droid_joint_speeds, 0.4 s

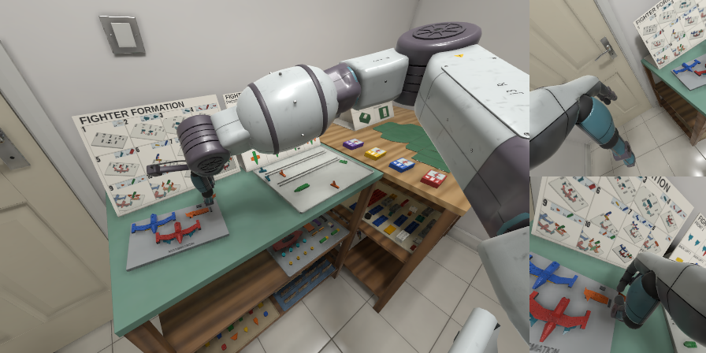R joints 147 46 -116 123 59 -76 98, 708 -153 55, -2 -1 -100, 96 -27 -2, 1, tips 24 43 133, 27 73 136, 9 55 79. L joints 118 86 -52 137 82 -87 51, 541 346 243, 0 0 -100, -100 0 0, 119, tips 22 14 152, 30 -130 154, 6 -130 154. Torso joints 283. Base. Head -34 36. Camera 250 -48 448, 68 -45 -58, -55 -83 0

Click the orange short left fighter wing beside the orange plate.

[-0.12, -0.05, -0.01, -0.03, -0.10, 0.04, 0.02, 1.00, 0.000, 0.000, 0.000, 0.000, 0.000, 0.000, 0.000, 0.000, 0.000, 0.00, 0.01, 0.00, 0.00, 0.00, 0.01, -0.01, 0.00, 0.000, 0.000, 0.000, 0.000, 0.000, 0.000, 0.000, 0.000, 0.000, 0.000, 0.000, 0.000, 0.000, 0.00, 0.00]
